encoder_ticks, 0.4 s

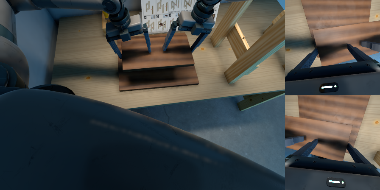R joints 102 11 -121 91 -67 53 41, 583 36 182, -10 18 -98, 46 -87 -20, 128. L joints 72 56 -83 129 75 -78 -79, 486 219 180, 10 -19 -98, 46 -86 21, 128. Torso joints 725. Base. Head 22 68. Camera 109 24 704, 34 14 -93, 38 -92 0
3208,2169,671,3085,1282,2656,2513,128,2869,2686,1103,3518,2900,1160,1150,128,725,0,0,2048,2302,2821

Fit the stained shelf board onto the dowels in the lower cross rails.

3304,2221,744,3124,1377,2744,2489,128,2997,2660,1186,3548,3058,1081,1205,128,726,0,0,2048,2302,2820
